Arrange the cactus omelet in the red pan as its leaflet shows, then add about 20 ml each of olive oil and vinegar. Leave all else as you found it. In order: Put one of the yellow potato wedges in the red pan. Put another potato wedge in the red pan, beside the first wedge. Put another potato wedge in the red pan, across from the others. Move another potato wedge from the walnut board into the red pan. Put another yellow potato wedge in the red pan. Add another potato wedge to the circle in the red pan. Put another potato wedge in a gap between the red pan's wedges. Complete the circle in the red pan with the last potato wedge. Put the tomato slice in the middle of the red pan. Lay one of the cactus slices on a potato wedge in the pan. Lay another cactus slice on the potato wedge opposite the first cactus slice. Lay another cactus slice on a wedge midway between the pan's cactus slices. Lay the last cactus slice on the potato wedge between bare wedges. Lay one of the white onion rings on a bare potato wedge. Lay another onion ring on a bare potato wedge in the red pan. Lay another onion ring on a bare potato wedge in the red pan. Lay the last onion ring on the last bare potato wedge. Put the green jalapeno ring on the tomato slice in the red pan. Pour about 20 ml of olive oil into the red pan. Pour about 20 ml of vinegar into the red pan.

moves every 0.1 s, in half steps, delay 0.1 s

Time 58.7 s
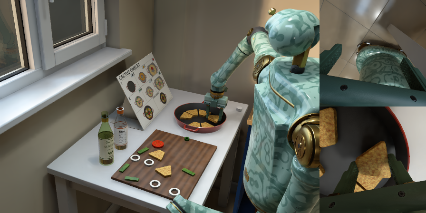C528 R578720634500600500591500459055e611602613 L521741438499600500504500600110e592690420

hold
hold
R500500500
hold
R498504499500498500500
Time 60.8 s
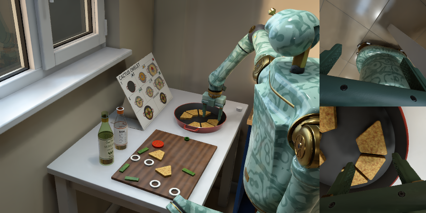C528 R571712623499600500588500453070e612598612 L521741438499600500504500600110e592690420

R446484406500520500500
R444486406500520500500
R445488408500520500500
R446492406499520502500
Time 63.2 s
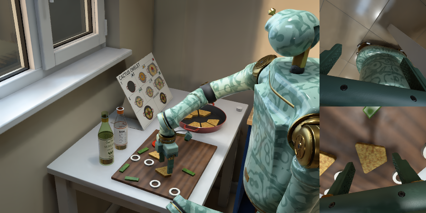C528 R513715525500600499538500407070e559657582 L521741438499600500504500600110e592690420

R500534500
R502520501
hold
R500502500
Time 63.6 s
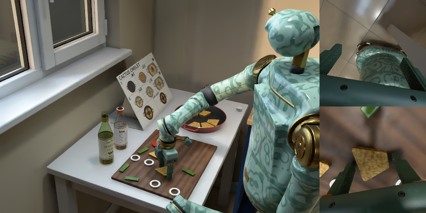C528 R514722525500600500537500407070e560659580 L521741438499600500504500600110e592690420

R500500500
R500500500500500500482
hold
hold
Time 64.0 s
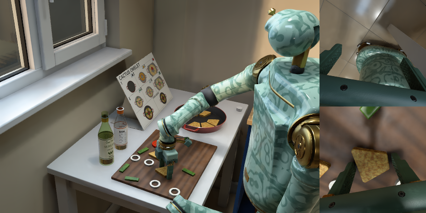C528 R513722525500600500537500407055e560659580 L521741438499600500504500600110e592690420

hold
R501488498
R501470498
R509462513500504500500
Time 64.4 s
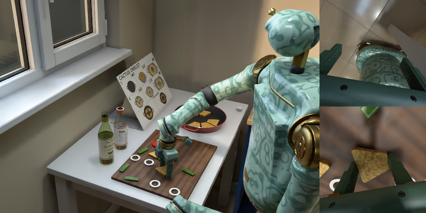C528 R514719525499600500537500407055e560658581 L521741438499600500504500600110e592690420

R520464538500512500500
R534472561498522499500
R546478582498530499500
R549484593500534500500
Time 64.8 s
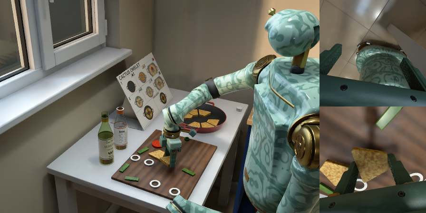C528 R520713537499600500522500403055e568651593 L521741438499600500504500600110e592690420

R552488595500534500500
R552490595500536500500
R552490595501536498500
R551492594500534497500
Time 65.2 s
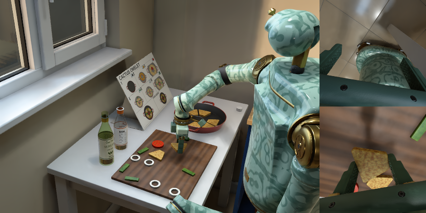C528 R531711559499600500495500400055e584639607 L521741438499600500504500600110e592690420

R551494594498534499500
R551496597500536500500
R552496596500536500500
R551496594500534500500
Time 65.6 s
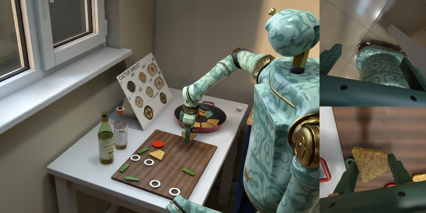C528 R543710580499600500469499405055e598622613 L521741438499600500504500600110e592690420

R551498597500534500500
R551500597500534500500
R551500594500536500500
R551500594501536498500
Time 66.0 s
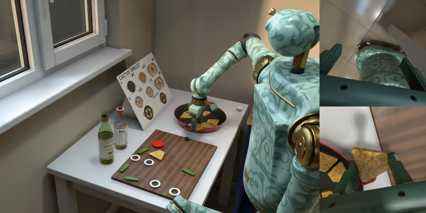C528 R553710601499600499445499417055e606606614 L521741438499600500504500600110e592690420

R552502598501536498500
R552504596500534500500
R552506596500534500500
R551510597502536501500
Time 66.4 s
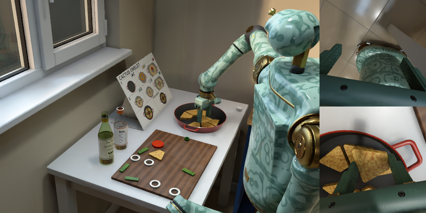C528 R565711622500600499424499435055e610599613 L521741438499600500504500600110e592690420

R552514596502536501500
R549516590501534498500
R543520582501530498500
R534526564500524500500
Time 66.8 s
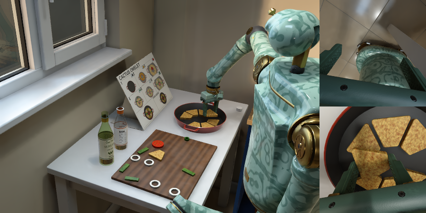C528 R575715642500600500410499456055e610603613 L521741438499600500504500600110e592690420

R523528541500516500500
R511522520503510500500
R505510507
hold
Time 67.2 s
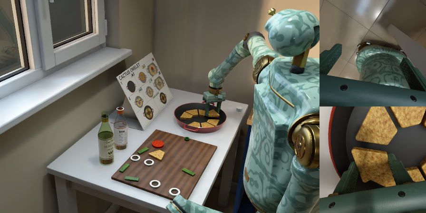C528 R578720648499600500407500464055e608607614 L521741438499600500504500600110e592690420

hold
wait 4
R498498499
hold
hold
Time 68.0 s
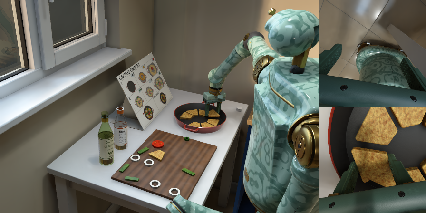C528 R578720648499600500407500464055e608607614 L521741438499600500504500600110e592690420

R501500498
R501502498
R498512499498500499500
R498522499
R498522499
